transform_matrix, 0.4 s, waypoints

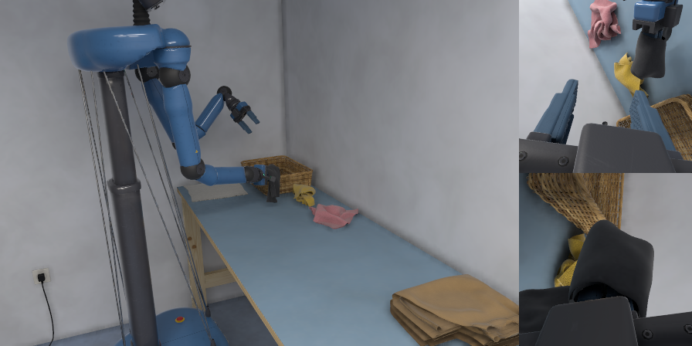R 579 34 159, 81 52 -28, 19 21 96, 8. L 531 107 396, 36 -62 -70, -34 60 -72, 60. Base. Camera -389 -1885 788, 41 87 -28, 90 -44 -5
right matrix: -0.561 0.192 0.805 0.579 0.825 0.211 0.525 0.034 -0.069 0.959 -0.276 0.159; gripper: 0.008
left matrix: -0.867 -0.344 0.359 0.531 -0.498 0.604 -0.623 0.107 -0.003 -0.719 -0.695 0.396; gripper: 0.060
base: 0.000 0.000 0.000

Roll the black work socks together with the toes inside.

right matrix: -0.599 0.074 0.797 0.579 0.741 0.428 0.518 0.033 -0.303 0.901 -0.311 0.157; gripper: 0.000
